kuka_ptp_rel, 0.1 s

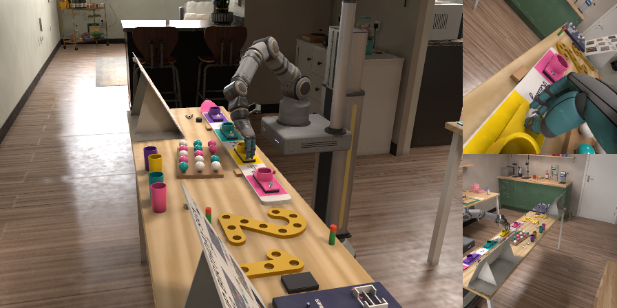R joints -23 43 29 76 16 40 -58, 404 438 38, -5 3 -100, 2 100 3, 12, tips 12 25 104, 18 50 106, 3 50 105. Torso joints 430. Base. Camera 850 1777 589, -26 -89 -36, -96 27 2

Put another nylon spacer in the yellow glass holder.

PTP_REL {A1 0.07, A2 0.21, A3 0.14, A4 -0.32, A5 -0.06, A6 0.42, A7 -0.41}
GRIP(11.9)
SET_thumb({thumb_x 0.0, thumb_y -3.0, thumb_z 0.0})
SET_index({index_x 0.1, index_y 2.9, index_z -0.1})
SET_middle({middle_x 0.0, middle_y 2.0, middle_z 0.0})
